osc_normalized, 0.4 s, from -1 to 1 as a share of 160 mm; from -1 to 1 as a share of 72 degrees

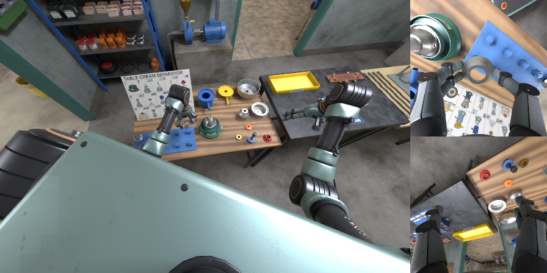R 608 -262 306, 27 3 -96, -9 100 0, 126, tips 0 -75 146, 12 74 147, -12 74 147. L 467 276 174, 1 -1 -100, -87 50 -1, 52, tips 0 35 145, 12 -34 147, -12 -35 147. Base. Camera 113 23 843, 42 17 -89, 37 -93 0

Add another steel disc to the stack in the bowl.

[0.000, 0.000, 0.000, 0.000, 0.000, 0.000, -1.00, 0.000, 0.000, 0.000, 0.000, 0.000, 0.000, 0.000, 0.000, 0.000, 0.415, -0.405, 0.108, 0.000, 0.000, 0.000, 0.40, 0.000, 0.000, 0.000, 0.000, 0.000, 0.000, 0.000, 0.000, 0.000, 0.000, 0.000, 0.000]
